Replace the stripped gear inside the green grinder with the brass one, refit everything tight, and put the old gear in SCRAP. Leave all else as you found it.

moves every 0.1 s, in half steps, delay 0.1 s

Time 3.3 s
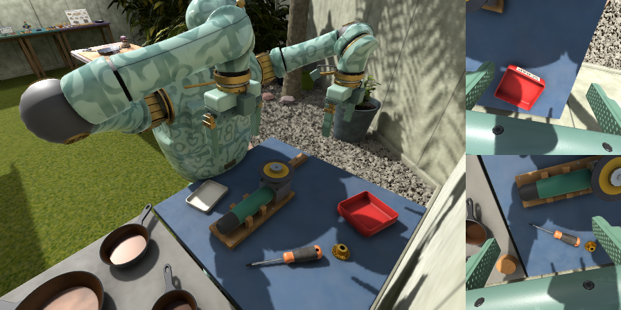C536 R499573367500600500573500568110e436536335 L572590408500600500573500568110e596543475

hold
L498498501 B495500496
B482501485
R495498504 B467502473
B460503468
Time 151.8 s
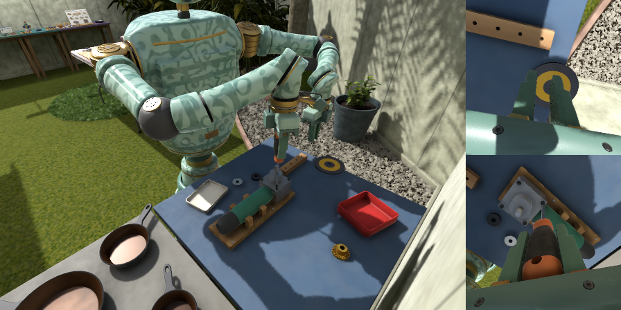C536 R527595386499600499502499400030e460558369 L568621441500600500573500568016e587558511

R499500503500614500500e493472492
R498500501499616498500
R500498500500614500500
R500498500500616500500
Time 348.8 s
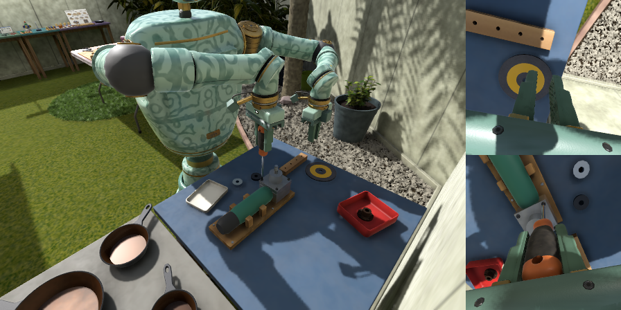C536 R518597397501600500471501596030e455527365 L567621441501600500573500568016e587563511

R500506500500618500500
R498506501500616500500
R498506501500618500500
R498506501500614500500
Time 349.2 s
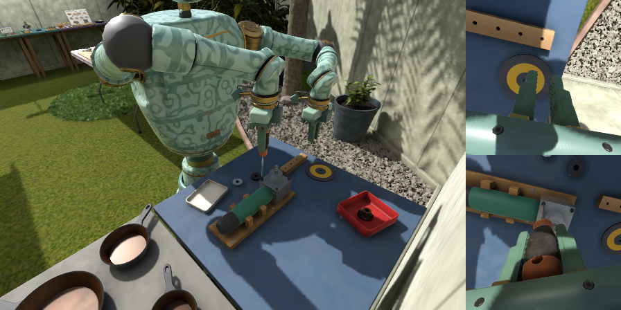C536 R518597397501600499546500589030e456519368 L567621441501600500573500568016e587563511

R500506500501598502500
R500504500501572502500
R499496503500540500500
R499488503500510500500
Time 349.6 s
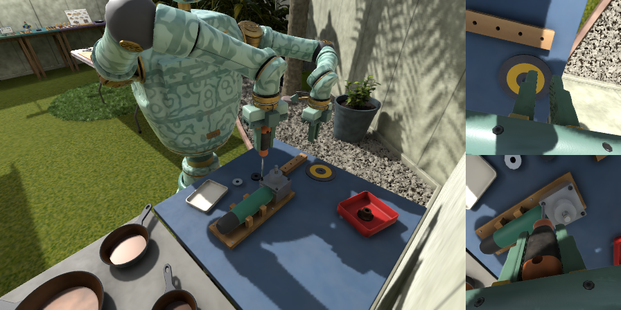C536 R518597397500600499593501537030e457512373 L567621441501600500573500568016e587563511

R498488501500476500500
R498494501500446500500
R500498500500416500500
R500500500502394499500
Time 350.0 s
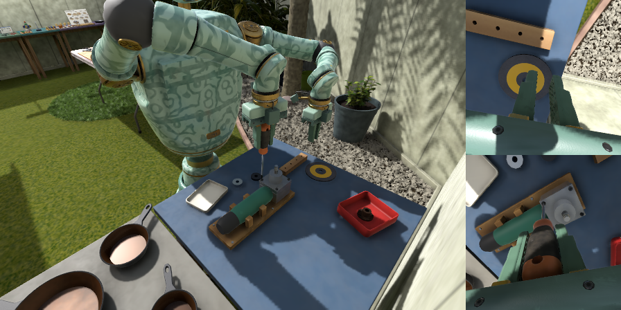C536 R518595397500600499587501550030e456512372 L567621441501600500573500568016e587563511

R498500501502386499500
R498498501500384500500
R500498500500384500500
R501500502500386500500
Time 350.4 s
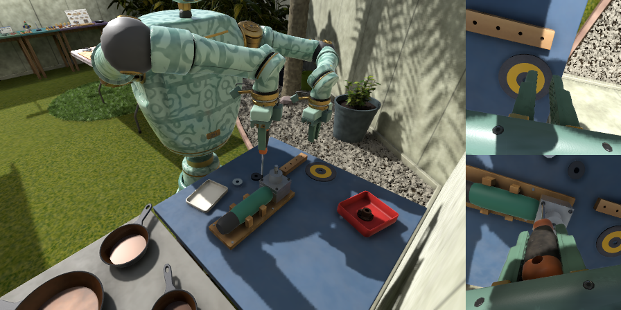C536 R518595397501600500520500598030e455522366 L567621441501600500573500568016e587563511

R500500500500386500500
R498500501500386500500
R499500503500386500500
R499500503500384500500
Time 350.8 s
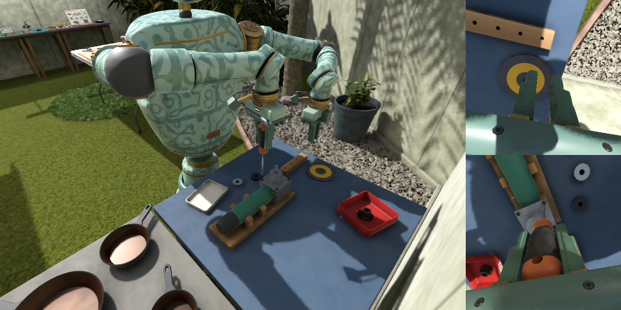C536 R518595397501600500437500578030e454532363 L567621441501600500573500568016e587563511

R498500501500384500500
R498500501500382500500
R498498501500384500500
R500498500500386500500
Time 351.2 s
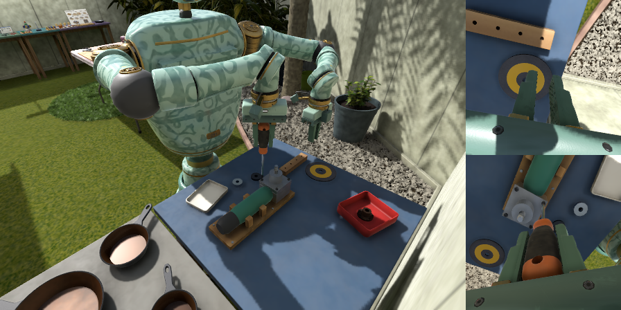C536 R518595397500600501400500499030e454542362 L567621441501600500573500568016e587563511

R500500500500384500500
R499500503502384499500e504548505
R499500503500384500500
R498500501500386500500
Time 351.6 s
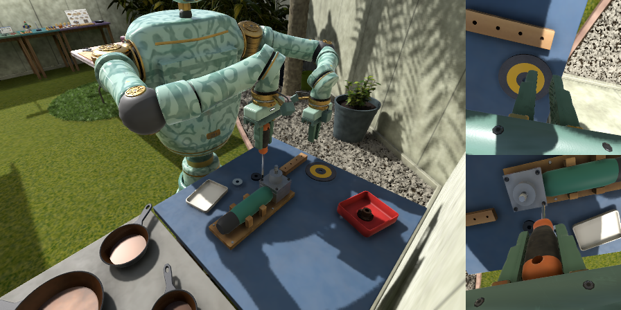C536 R518595397500600501447501416030e455553363 L567621441501600500573500568016e587563511

R498498501500386500500e507542512
R498500501500390500500
R498500501500406500500
R498500501500432500500e503508503
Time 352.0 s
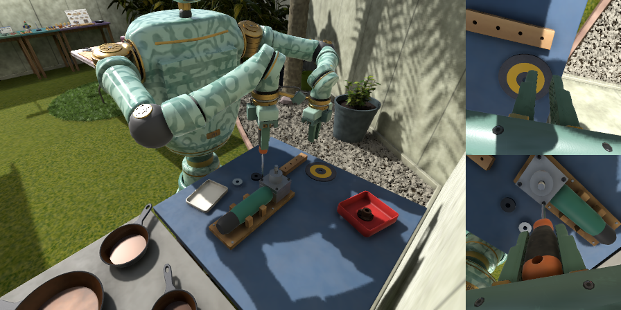C536 R517595397499600501519501402030e456560365 L568621441501600500573500568016e587563511

R501498502500464500500
R500498500
R498498501500498500500
hold
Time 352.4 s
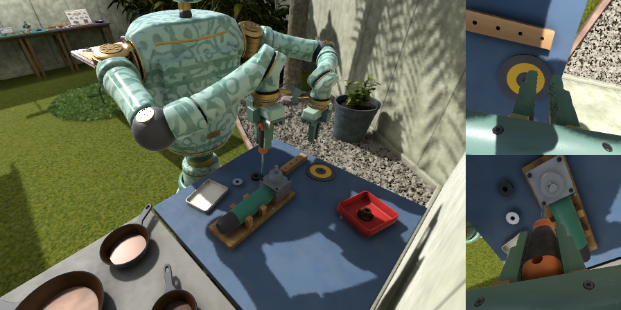C536 R517595397499600500550501413030e456561365 L568621441501600500573500568016e587563511

R500500500
R500510500
R500516500500504500500
R498512501500528500500
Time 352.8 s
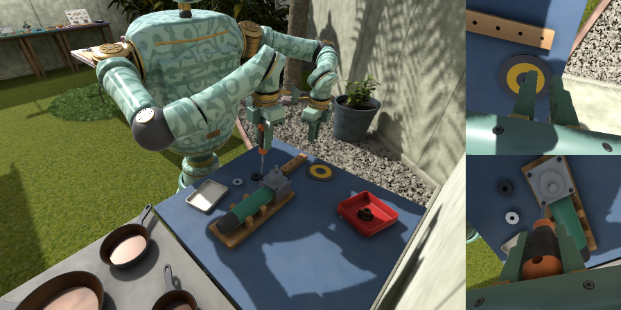C536 R517596397499600500550501413030e456562366 L568621441501600500573500568016e587563511

R499504503500556500500
R499504503500584500500
R501504502501604502500
R500504500503614501500e495466491
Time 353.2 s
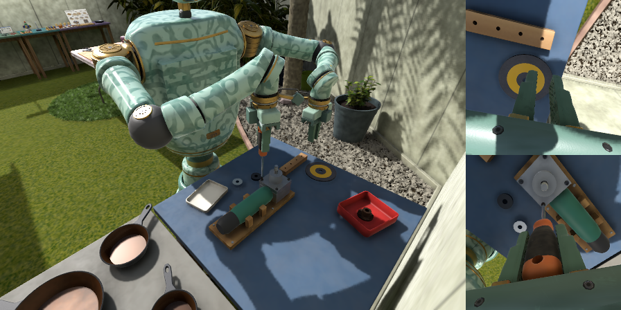C536 R517597397499600500502500400030e455556364 L567621441501600500573500568016e587563511

R500504500502616499500
R499504503500616500500
R501504502500618500500
R501504502500616500500
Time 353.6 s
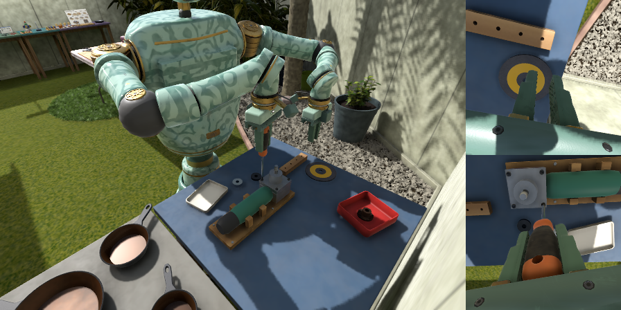C536 R517597397500600501432501427030e454550362 L567621441501600500573500568016e587563511

R501504502500616500500
R501504502502618499500e497468499
R502504499502618499500
R502506499499616498500
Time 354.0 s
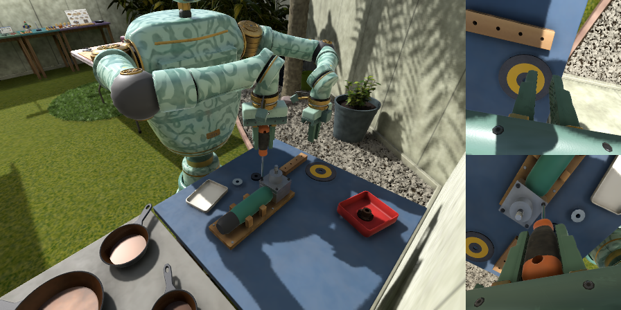C536 R518597397500600501400500507030e454540362 L567621441501600500573500568016e587563511

R501506502499616498500
R500506500499616498500
R502506499500618500500
R502506499500616500500
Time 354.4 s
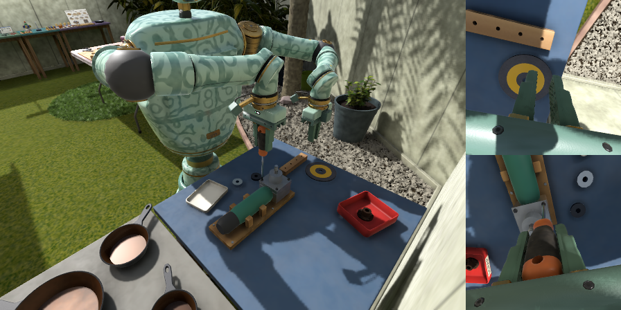C536 R518597397501600500442501581030e454531364 L567621442501600500573500568016e587563511

R500506500498618501500
R500506500497618499500
R499506498500618500500
R499506498500618500500
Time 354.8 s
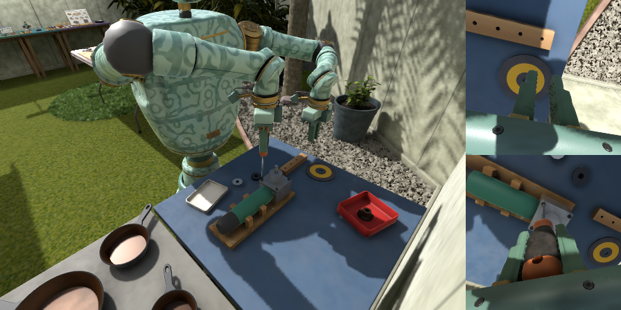C536 R518597397501600499526501597030e456521368 L567621442501600500573500568016e587563511

R500506500498616501500
R498506501498594501500
R498504501497572499500
R498496501500540500500
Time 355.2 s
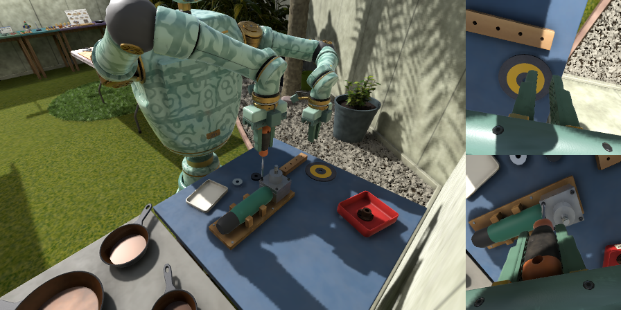C536 R518597397500600499591501542030e458511374 L567621442501600500573500568016e587563511

R500488500500508500500
R500488500500476500500
R498494501500446500500
R498498501502416499500
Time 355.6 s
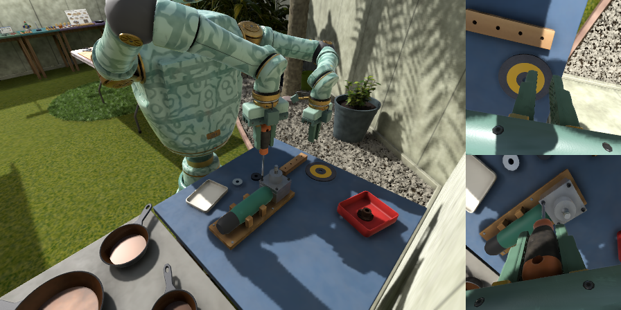C536 R518595397500600499592501539030e457510374 L568621441501600500573500568016e587563511

R500500500502396499500
R500500500500388500500
R499500503500384500500
R499500503500384500500
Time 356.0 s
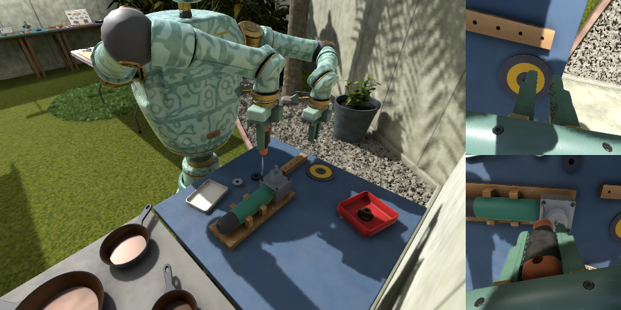C536 R518595397501600499541501591030e455519368 L567621441501600500573500568016e587563511

R500500500500386500500
R500498500500386500500
R499498503500388500500
R499500503500386500500
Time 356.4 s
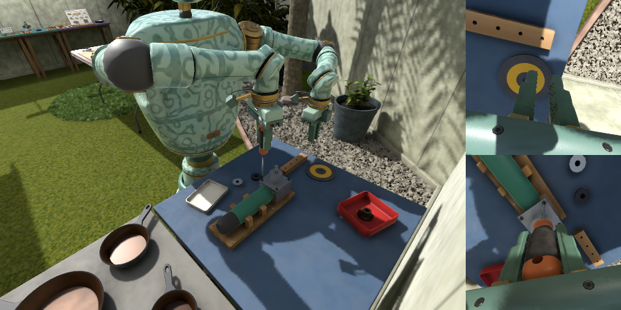C536 R518595397501600500455501589030e454529364 L568621441501600500573500568016e587563511

R500500500500384500500
R500500500500384500500
R498500501500386500500
R498500501500386500500
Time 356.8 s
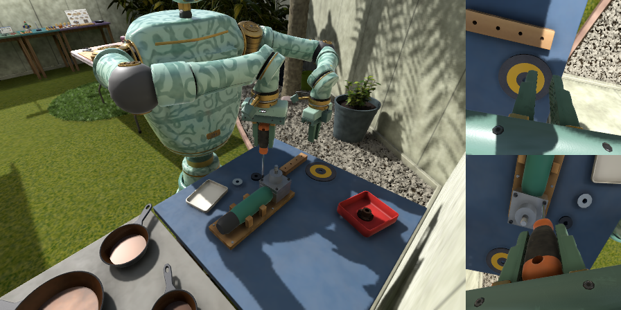C536 R518595397501600501402501521030e454539362 L568621441501600500573500568016e587563511

R498498501500386500500
R499498503500384500500
R498500501500386500500e505548507
R498500501500384500500
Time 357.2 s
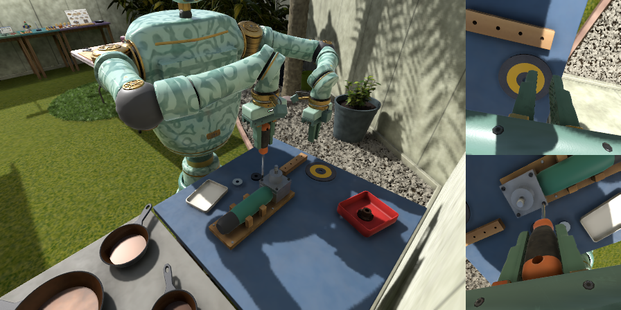C536 R518595397500600501429501430030e454551363 L568621441501600500573500568016e587563511

R498500501500386500500
R499500503500386500500
R499500503500388500500e507542512
R498500501500406500500
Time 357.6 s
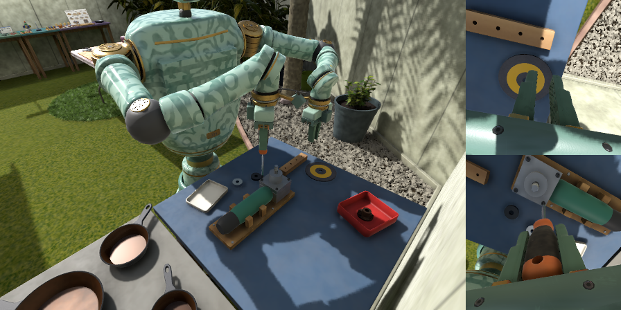C536 R517595397499600501498501400030e455557364 L567621441501600500573500568016e587563511

R498500501500430500500e503510503
R498498501500462500500
R500498500
hold
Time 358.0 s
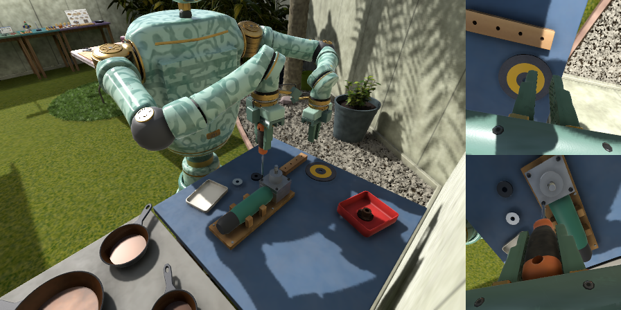C536 R517595397499600500550501414030e456561365 L568621441501600500573500568016e587563511

hold
R498508501
R498516501500504500500
R498512501500524500500
